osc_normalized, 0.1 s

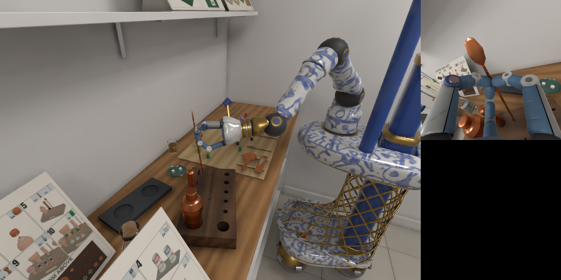R 417 655 276, 83 53 -15, 16 -49 -86, 2, tips 0 -8 133, 9 5 133, -8 2 133. Base. Camera 9 1147 616, 50 -71 -49, -82 -57 -1

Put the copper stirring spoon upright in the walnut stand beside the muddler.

[-0.013, 0.048, -0.084, 0.017, -0.024, -0.004, 1.00, 0.000, 0.000, 0.000, 0.000, 0.000, 0.000, 0.000, 0.000, 0.000, 0.000, 0.000, 0.000]
